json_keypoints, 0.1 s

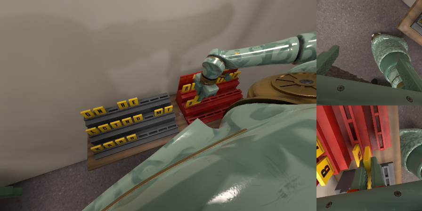R 251 -430 988, 0 1 -100, -95 33 0, 8. L 312 328 1069, 0 0 -100, 0 -100 0, 110. Base. Head -38 56. Camera 94 -44 1455, 44 -34 -83, -61 -79 0
{"right": {"points": [251.8, -430.9, 1108.0, 264.7, -434.8, 987.9, 238.2, -425.7, 988.1]}, "left": {"points": [311.1, 328.5, 1189.5, 311.7, 263.5, 1069.5, 311.5, 393.5, 1069.5]}, "base": [0.0, 0.0, 0.000], "head": [-0.662, 0.976]}

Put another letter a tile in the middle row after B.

{"right": {"points": [253.2, -470.3, 1104.4, 262.2, -473.4, 984.3, 243.3, -466.8, 984.4]}, "left": {"points": [311.3, 328.5, 1189.5, 311.8, 263.5, 1069.5, 311.6, 393.5, 1069.5]}, "base": [0.2, -0.2, 0.000]}
